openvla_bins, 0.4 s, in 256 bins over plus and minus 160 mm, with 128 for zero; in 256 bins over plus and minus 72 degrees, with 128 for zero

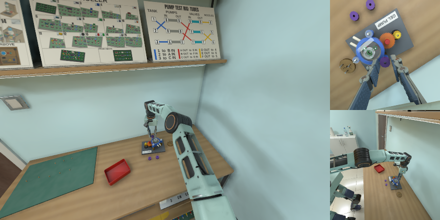R -104 208 915, 0 86 52, -100 -5 8, 31. Base. Camera 1536, 0 -85 -52

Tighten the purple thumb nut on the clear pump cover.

128 128 128 128 128 128 0 128 128 128
